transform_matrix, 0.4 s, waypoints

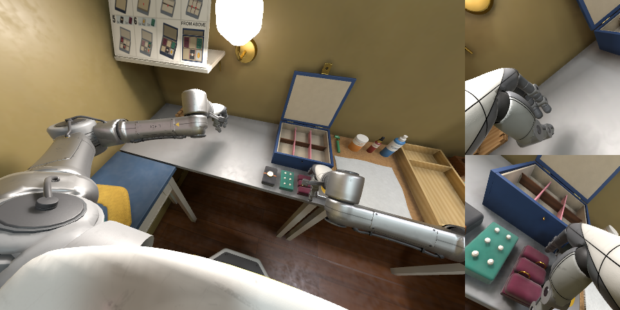R 511 -199 29, 2 0 -100, 100 -4 2, 73, tips 9 -10 133, 16 111 135, 6 47 80, -11 44 72. L 633 222 133, 10 -1 -99, -99 12 -10, 17, tips 16 -34 134, 26 -67 136, 7 -67 135, -11 -43 71. Base. Camera 128 21 604, 60 17 -78, 28 -96 0
right matrix: 0.045 0.999 0.017 0.511 0.999 -0.045 -0.001 -0.199 -0.001 0.017 -1.000 0.029; gripper: 0.073; thumb: 0.009 -0.010 0.133; index: 0.016 0.111 0.135; middle: 0.006 0.047 0.080; ring: -0.011 0.044 0.072
left matrix: -0.116 -0.988 0.102 0.633 -0.993 0.116 -0.015 0.222 0.003 -0.103 -0.995 0.133; gripper: 0.017; thumb: 0.016 -0.034 0.134; index: 0.026 -0.067 0.136; middle: 0.007 -0.067 0.135; ring: -0.011 -0.043 0.071
base: 0.000 0.000 0.000

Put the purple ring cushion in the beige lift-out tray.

right matrix: 0.036 0.999 0.018 0.511 0.999 -0.036 -0.001 -0.199 0.000 0.018 -1.000 0.029; gripper: 0.043; thumb: 0.010 0.003 0.135; index: 0.016 0.100 0.136; middle: 0.007 0.048 0.080; ring: -0.011 0.044 0.071
left matrix: -0.119 -0.988 0.103 0.632 -0.993 0.118 -0.016 0.223 0.003 -0.104 -0.995 0.134; thumb: 0.016 -0.033 0.134
